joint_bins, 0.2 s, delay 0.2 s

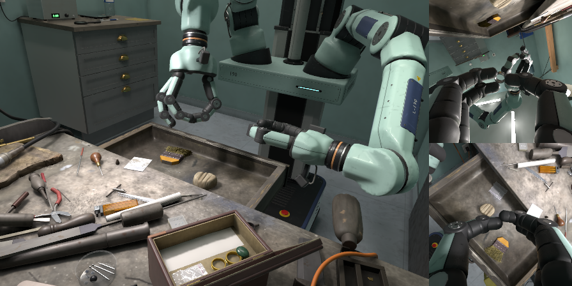R joints -39 58 -38 84 27 36 22, 747 -7 165, 35 21 -91, 72 -69 12, 10, tips 0 -8 158, 15 6 159, -15 44 172. L joints 20 77 0 48 14 124 79, 695 139 169, -13 -99 -1, 94 -13 31, 10, tips 0 19 159, 15 -15 160, -15 -12 160. Torso joints 461. Camera 1310 372 453, -78 -43 -45, -51 86 6

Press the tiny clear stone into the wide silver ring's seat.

132 128 134 129 140 113 132 17 128 128 128 128 128 128 128 129 128 128 128 128 128 128 128 128 0 128 128 128 128 128 128 128 128 128 128
